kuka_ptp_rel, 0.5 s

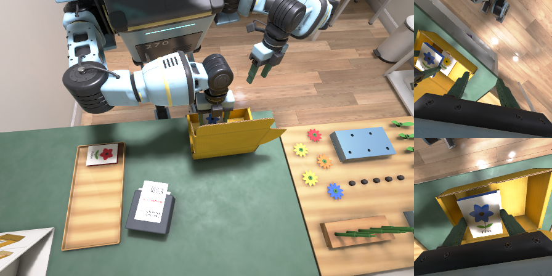R joints 131 4 -92 92 -91 91 -82, 482 51 101, 15 -4 -99, 19 98 -1, 74. L joints 114 61 -57 131 -77 102 -95, 397 241 171, 9 -16 -98, -24 95 -18, 60. Torso joints 329. Base. Camera 785 -102 707, -38 17 -91, 33 94 4

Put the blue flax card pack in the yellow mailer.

R: PTP_REL {A1 -5.60, A2 -3.16, A3 -4.20, A4 -7.33, A5 -4.89, A6 -4.81, A7 -3.59}
R: GRIP(71.5)
L: PTP_REL {A1 -0.03, A2 0.11, A3 0.04, A4 0.04, A5 0.03, A6 -0.03, A7 -0.06}
